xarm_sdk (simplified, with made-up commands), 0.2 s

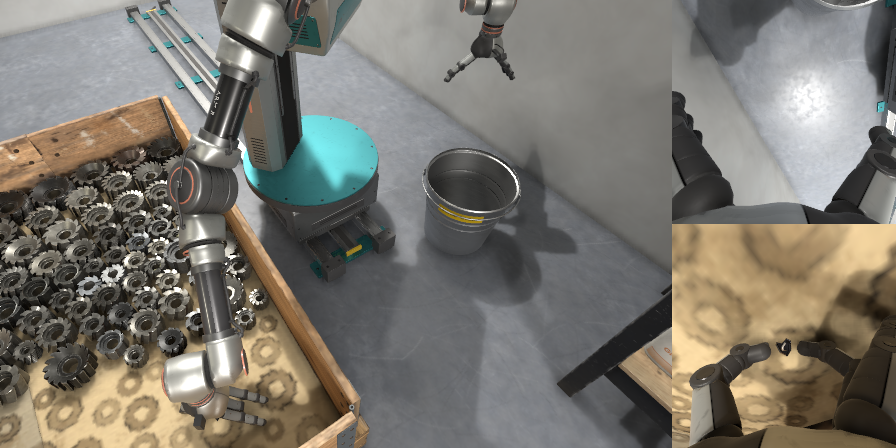R 63 -770 3, -1 0 -100, 94 33 -1, 27, tips 0 -23 129, 23 102 129, 0 22 131, -23 102 130. L 450 329 261, 0 0 -100, -88 -47 0, 126, tips 0 102 125, 23 -102 129, 0 -102 129, -23 -100 130. Base. Camera 397 -924 960, -21 60 -77, 95 31 -1
right.set_servo_cartesian([63.0, -770.0, 2.6, -179.7, -0.1, 109.2])
right.set_gripper_position(184)
right.move_thumb(0.0, -23.3, 129.3)
right.move_index(23.0, 102.3, 129.5)
right.move_middle(0.0, 21.6, 130.8)
right.move_ring(-23.0, 102.3, 129.5)
left.set_servo_cartesian([450.2, 328.6, 261.2, -179.8, -0.2, -61.7])
left.set_gripper_position(850)
left.move_thumb(0.0, 101.6, 125.1)
left.move_index(23.0, -102.1, 128.7)
left.move_middle(0.0, -102.2, 128.6)
left.move_ring(-23.0, -100.2, 130.0)
base.move(0.0, 0.0, 0.0)

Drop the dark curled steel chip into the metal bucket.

right.set_servo_cartesian([63.0, -770.0, -0.4, -179.6, -0.1, 109.2])
right.set_gripper_position(181)
right.move_thumb(0.0, -22.9, 129.4)
right.move_index(23.0, 102.4, 129.6)
right.move_middle(0.0, 21.7, 130.8)
right.move_ring(-23.0, 102.4, 129.6)
left.set_servo_cartesian([450.1, 328.6, 261.0, -179.8, -0.2, -61.7])
left.move_thumb(0.0, 102.0, 125.1)
left.move_index(23.0, -103.0, 128.3)
left.move_middle(0.0, -102.8, 128.1)
left.move_ring(-23.0, -102.2, 128.1)
base.move(-0.1, 0.0, 0.0)
